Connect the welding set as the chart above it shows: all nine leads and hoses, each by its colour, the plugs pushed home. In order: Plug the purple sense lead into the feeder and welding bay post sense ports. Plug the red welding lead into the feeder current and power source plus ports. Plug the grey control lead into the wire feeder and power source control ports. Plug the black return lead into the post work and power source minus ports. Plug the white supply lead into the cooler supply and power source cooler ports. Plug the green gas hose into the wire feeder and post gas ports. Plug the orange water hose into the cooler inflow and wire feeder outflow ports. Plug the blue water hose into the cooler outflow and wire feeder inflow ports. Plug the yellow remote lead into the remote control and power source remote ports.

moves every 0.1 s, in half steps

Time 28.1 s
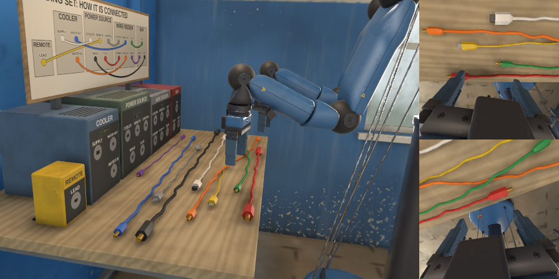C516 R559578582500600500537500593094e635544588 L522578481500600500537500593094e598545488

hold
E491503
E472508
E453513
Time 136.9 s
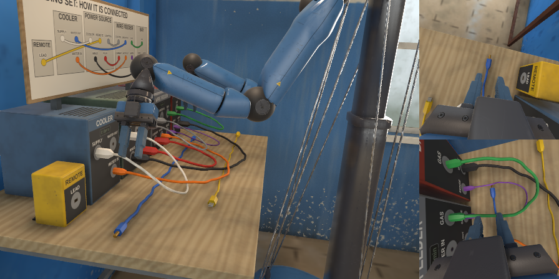C516 R482566612497586551599510488029e560540589 L454566442493586450401500514029e535537481

B500526500
B500511500
hold
hold
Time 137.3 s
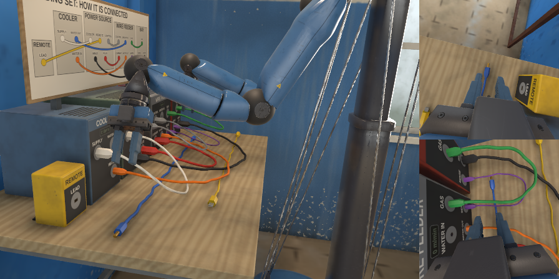C516 R480566603497585552599510488029e558540581 L453567433493587451401500514029e533537473

hold
hold
hold
hold
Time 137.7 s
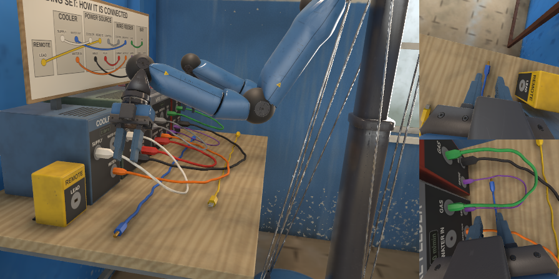C516 R481566605497586551599510488029e558540582 L453567434493587450401500514029e533537474

hold
R501500506
hold
hold
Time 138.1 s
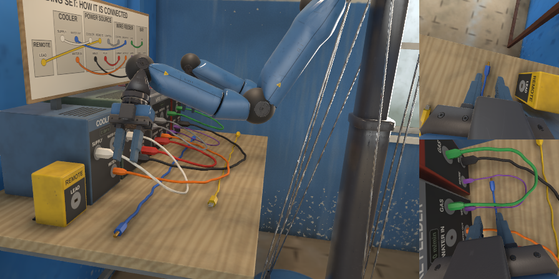C516 R481566606497586551599510488029e558540582 L453566435493586450401500514029e533537474

L498502492
L498506480
L496512468500502500500
L493520463500504500500
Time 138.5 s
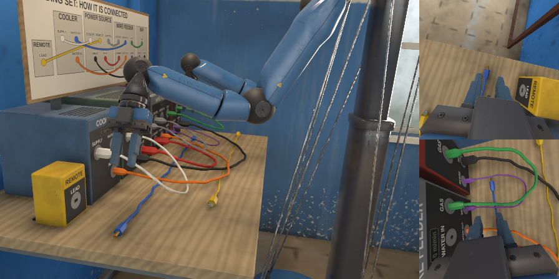C516 R481566605497586551599510488029e558540582 L452569430493587450401501515029e533537473

L496528470
L499532486
L499532494
L500532498
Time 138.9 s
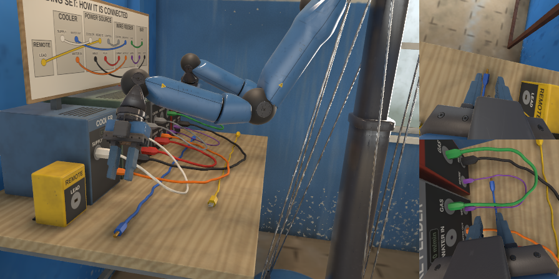C516 R481566605497586551599510488029e558540582 L452576426493587450401501516029e533537471

L500532500
L500534502
L500532502
L500530502
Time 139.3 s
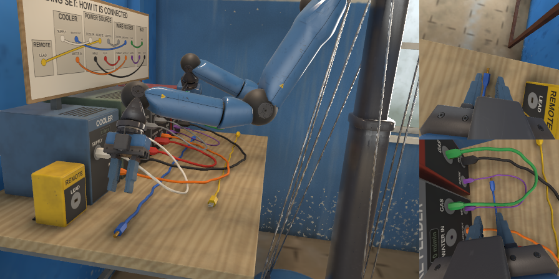C516 R481566605497586551599510488029e558540582 L452583426493587450401501516029e534537471

L500532500
L502532500
L502532500
L500532500
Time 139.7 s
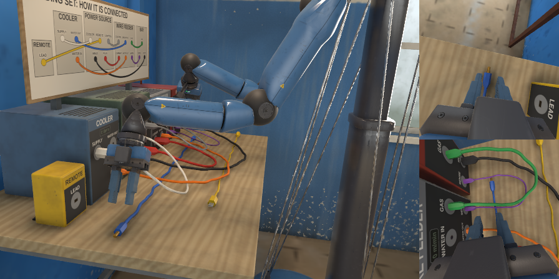C516 R481566605497586551599510488029e558540582 L452590427493586450401501516029e535538471

L500532502
L500530502
L500530500
L500532500
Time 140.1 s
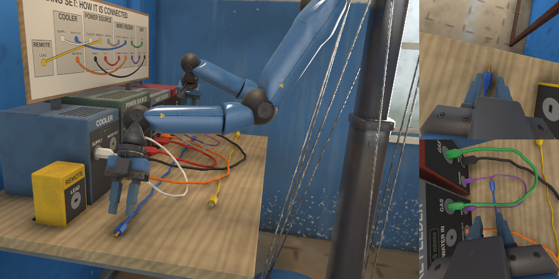C516 R481566605497586551599510488029e558540582 L452598427493587450401500516029e534537471

L500534500
L500534502
L502528500
L502522500
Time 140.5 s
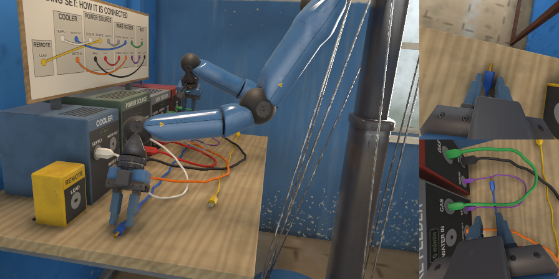C516 R481566605497586551599510488029e558540582 L452605427492587451401500516029e533537471

L500512500
hold
hold
L500500500498500500471
hold
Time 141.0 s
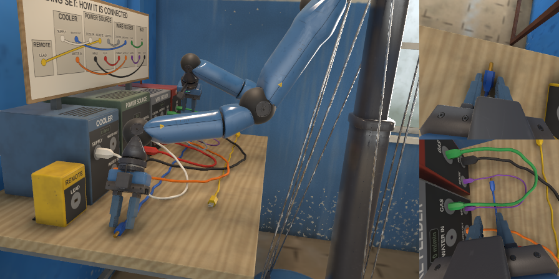C516 R481566605497586551599510488029e558540582 L452606427492587451401500516029e533537471

hold
L500500500500500500500
hold
hold
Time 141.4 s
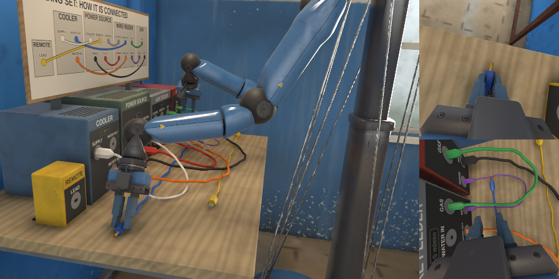C516 R481566605497586551599510488029e558540582 L452606427492587451401500517019e533537471

hold
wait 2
L500492500
L500480500
L500462500
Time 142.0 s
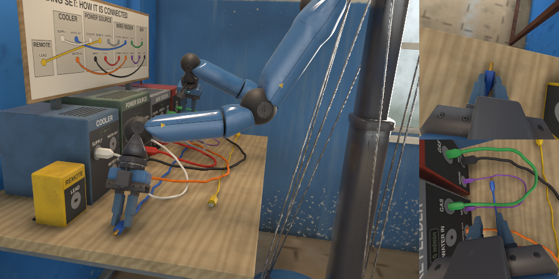C516 R481566605497586551599510488029e558540582 L452604427491587451401500517019e534537471

L500448502
L500436502
L500430502
R500504500 L499428496
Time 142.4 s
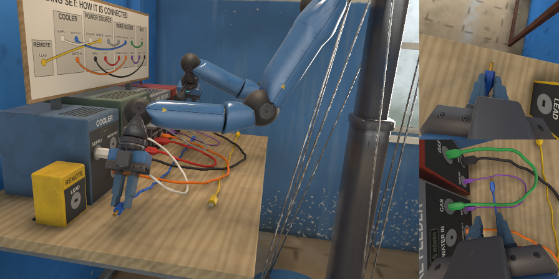C516 R481566605497586551599510488029e558540582 L452591427491587451401500517019e535538472

R500510500500500498500 L497434486
R502526500499500496500 L493460463
R500540500499502494500 L488488439
R500546500498502492500 L486508427
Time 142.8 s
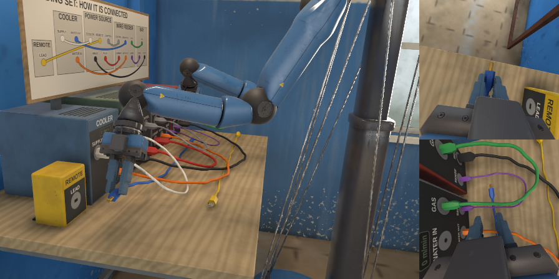C516 R481572605500586551599507488029e558540582 L450582420492587451401500516019e532536468

R498544498498500492500 L484516428
R500542498498500492500 L486518438
R500536500499502494500 L490514447
R502524502497502496500 L493508463
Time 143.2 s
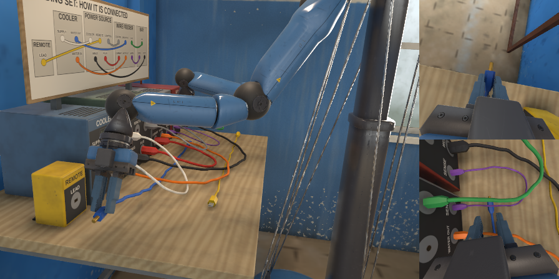C516 R480580605505586550599502487029e556539582 L448585407492587451401500516019e527532462

R500512502498500498500 L498504478
R500506500
hold
L500500500
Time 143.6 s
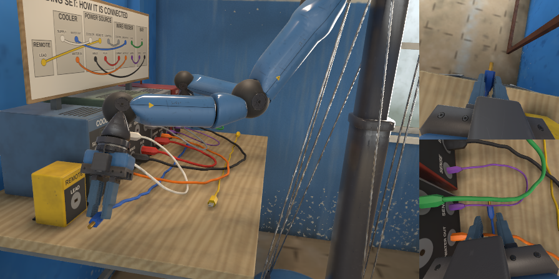C516 R480583605506587549599500487029e556539582 L447586402492587451401500516019e526531460

hold
L500498500
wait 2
L502498500
R500498500
hold
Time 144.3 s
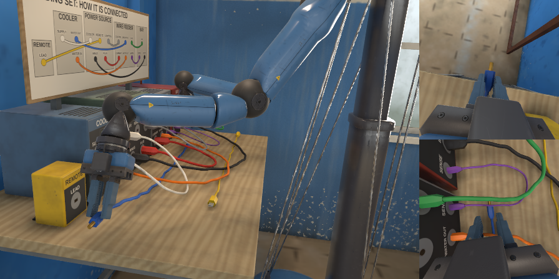C516 R480583605506587549599500487029e556539582 L447586402492587451401500516019e526531460

hold
hold
R502508500
R502522502
R501542504500502498500
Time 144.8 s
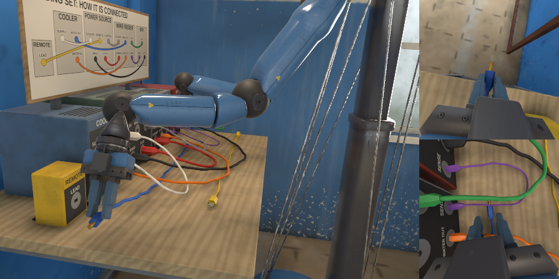C516 R481585605506587549599500487029e556539582 L447586402492587451401500516019e526531460

R502556508
R502562510500502500500
R502562512500502500500
R501550514500502500500
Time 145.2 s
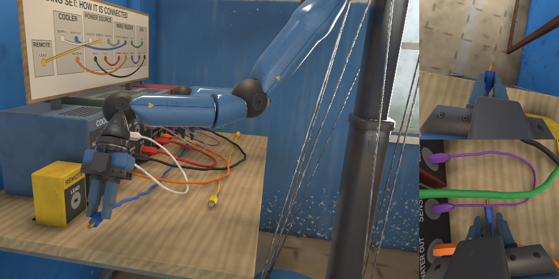C516 R481599607508587549599499485029e555538583 L447586402492587451401500516019e526531460

R503538518
R505526515
R504518511
R502510508
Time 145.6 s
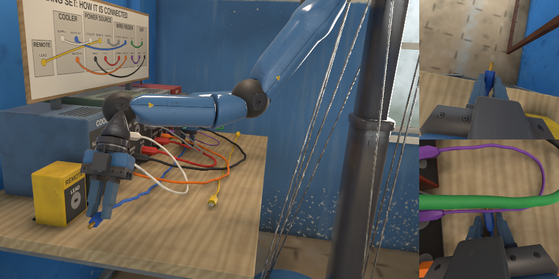C516 R481605610509587549599499484029e555538584 L447586402492587451401500516019e526531460

hold
hold
R500500500500500500471
hold
hold
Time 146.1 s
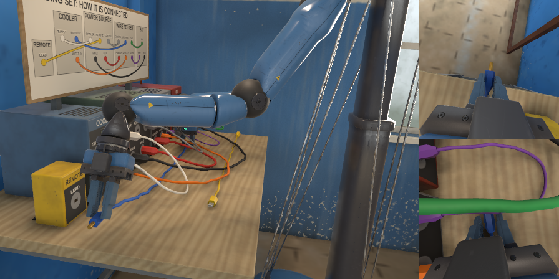C516 R481606611508587549599499484025e555538584 L447586402492587451401500516019e526531460

hold
hold
hold
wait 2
R503490495 L502498498
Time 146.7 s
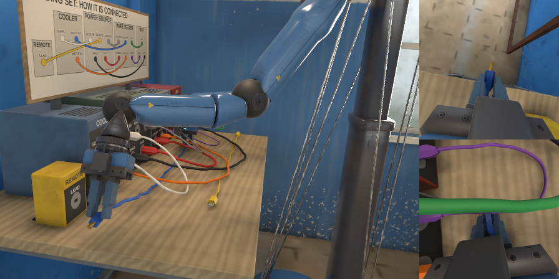C516 R481606611508587549599499484019e555538584 L447586402492587451401500516019e526531460

R504478491 L504498497
R505460485 L507498495
R508446478500498500500 L511496492500502500500
R524438475500494500500 L527494491
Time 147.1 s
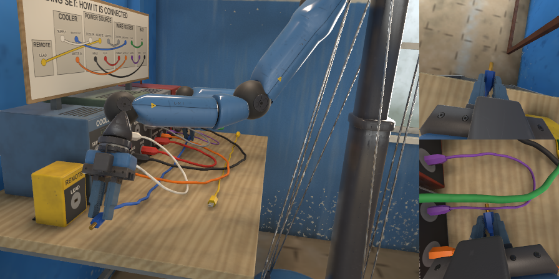C516 R483596607507587549599500486019e558540583 L449586401491587451401500517019e527531460

R546438473500492500500 L545492489
R571446476500492500500 L569492487502500500500
R590456480500490498500 L587488485504500499500
R601468486500490498500 L598488489
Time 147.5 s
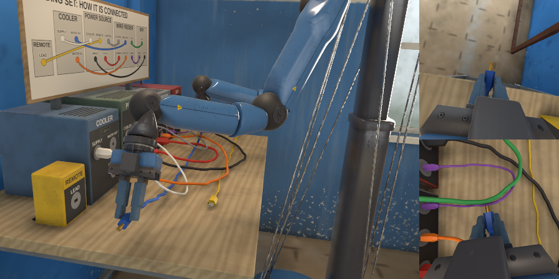C516 R496586602504587550600500492019e573545583 L462584398491587452402500518019e539538461

R604476492500490500500 L602490492502500500500
R604484498500492500500 L605492494504500499500
R602490502500494498500 L605492496504502497500
R602492502500494498500 L606492498504502497500
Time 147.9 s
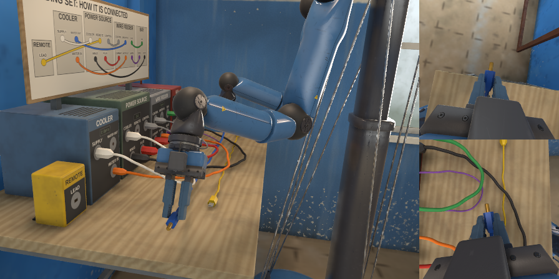C516 R523582601500587549600500500019e596549585 L488582397491589455402500519019e557545466

R602492502500494500500 L606494498504500499500
R602492502498494500500 L605494496504500499500
R600492503498494498500 L601492496
R586494503500494498500 L587492497502500498500
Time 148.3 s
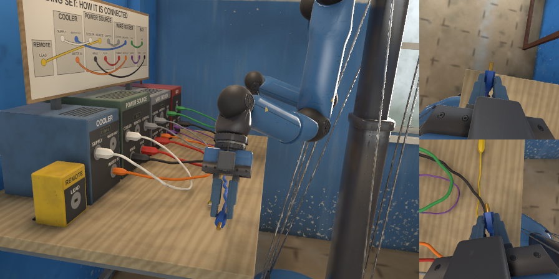C516 R545580602498587549600500505019e620545591 L511581397491590457402499519019e571548474

R570496503 L571494498502500498500
R547496501500498498500 L548498497
R527498501500498500500 L528500497
R513500502500498500500 L512500498
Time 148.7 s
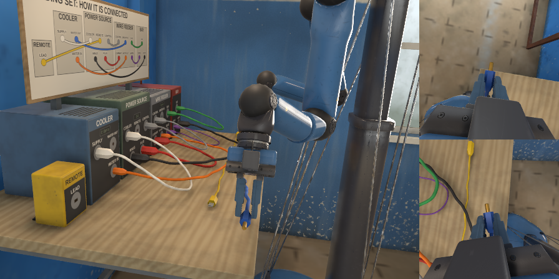C516 R554580603497587549600500506019e631541595 L521580397492590458402500519019e577549479

hold
hold
hold
hold
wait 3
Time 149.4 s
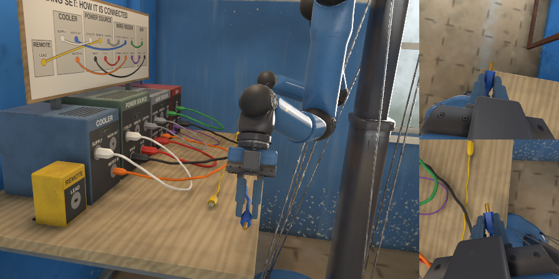C516 R554580603497587549600500507019e632541595 L521580397492590458402500519019e577549479

R500498500 L498498500
R496496499500496500500 L495496505500504500500
R489492498500494500500 L490492512500508500500
R477484498500488500500 L481486526500514500500
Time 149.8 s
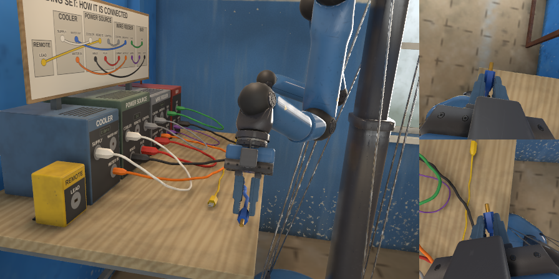C516 R552579602495587548600500510019e631541595 L519579399490590458403500523019e577549479

R465478499500482500500 L471478540500520500500
R453472499500478500500 L461472552500526500500
R445468499500474500500 L455468562498532500500
R442464495500472500500 L452464567498534500500
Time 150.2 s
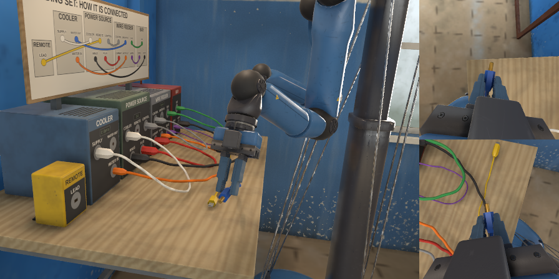C516 R541572602487587547596500528019e625544592 L510572411482590460410501543019e579549481

R440464495500472500500 L450464567500534502500
R440464495500470500500 L448464567500536502500
R440464495500470500500 L448464569500536502500
R440462495500472500500 L450464569500534500500
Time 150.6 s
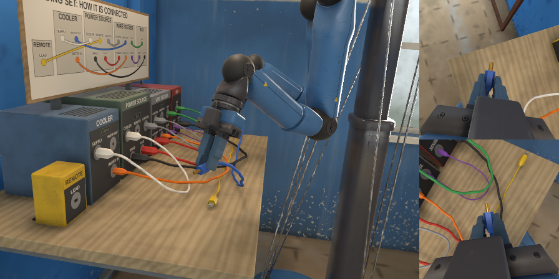C516 R530565601478587544589499546019e614547589 L500565425472589465423500563019e579549480

R440464495500472500500 L450464569500534500500
R440466495500470500500 L448464569500536502500
R440468495500470500500 L450468569500536502500
R440474495500472502500 L450476569500534502500
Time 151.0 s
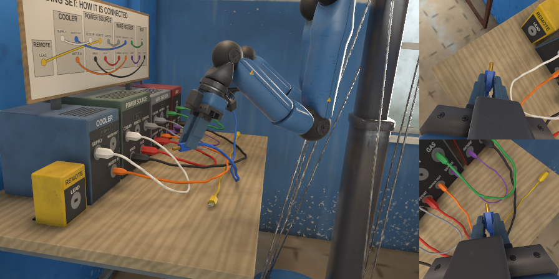C516 R514557599468587537575499567019e602548586 L487557442462589474445500584019e574549478

R440484495500472502500 L450486569500534502500
R442498495500472500500 L450500569500536502500
R442510495498472500500 L452510568500536502500
R442518495498470500500 L452518568500534502500
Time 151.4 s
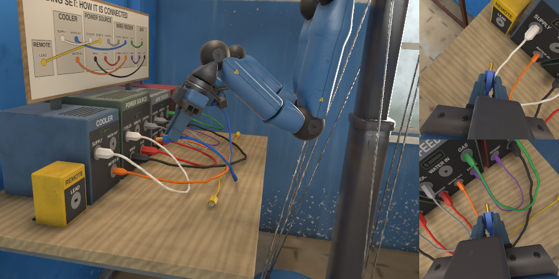C516 R501558598460587529558500581019e593548585 L476558457455588485469500595019e569548478

R442522497500470500500 L450522569500534502500
R442524495500472502500 L450524569500536502500
R442524495500472502500 L452524568500536502500
R442522495500470500500 L452524568501534504500
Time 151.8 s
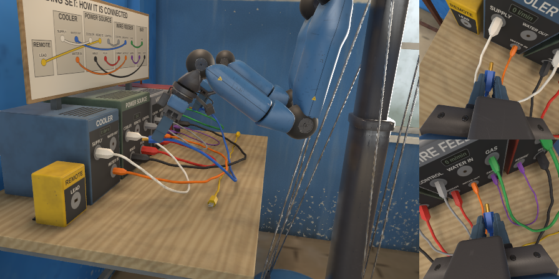C516 R488563597455587520539499592019e587548586 L464563473452588498496501600019e565548479

R442524495500472500500 L450524567501534504500
R436528496498474500500 L446526566500532502500
R431528499498476500500 L441528561500528502500
R434526505500486500500 L439528541500516502500
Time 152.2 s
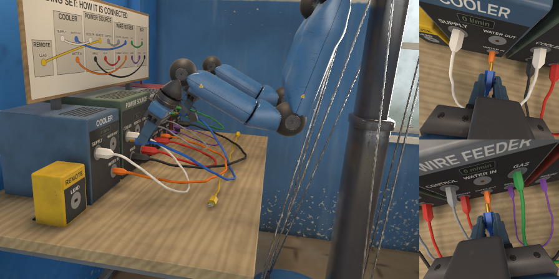C516 R473569597452587510521500598019e577546587 L452570486451587509519501598019e557546480

R443524509 L443526521502506500500
R461518508500498502500 L459518508
R478508504 L478508502
R494502501500500500500 L492502500
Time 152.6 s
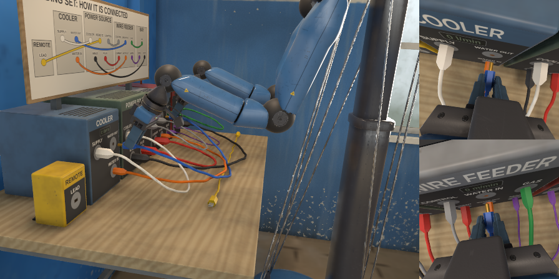C516 R465573598451587510519500598019e570545587 L444573488452587510520500598019e549544480

hold
R502498500
hold
hold
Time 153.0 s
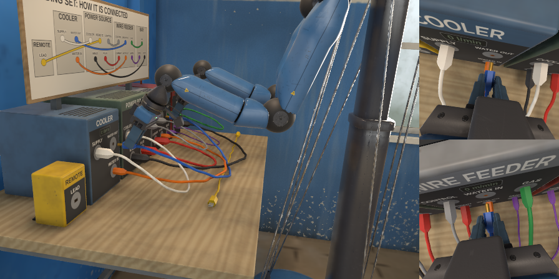C516 R465573598451587510520500598019e570545587 L444573488451587510520500598019e549544480

hold
hold
hold
hold
R491498504500498500500 L492498500
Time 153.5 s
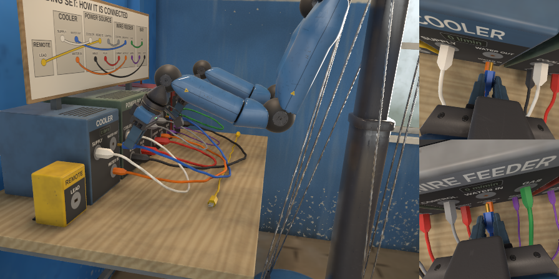C516 R465573598451587510520500598019e570545587 L443573488451587510520500598019e549544480

R481498508 L484498501498502500500
R481498506500498500500 L482500503
R486500503 L484500503
R491500504 L488498502
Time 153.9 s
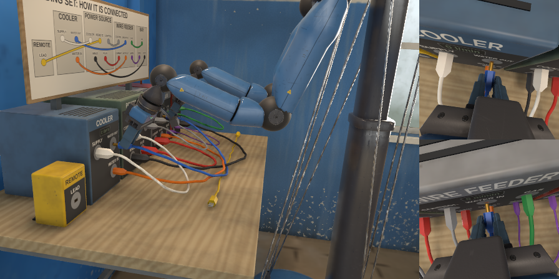C516 R462573599451587509518500598019e567543588 L440574489451587510520501598019e546543481

R493500504 L492498502
R490500502 L490500500
R486500503 L488500500
R478500504 L478500504
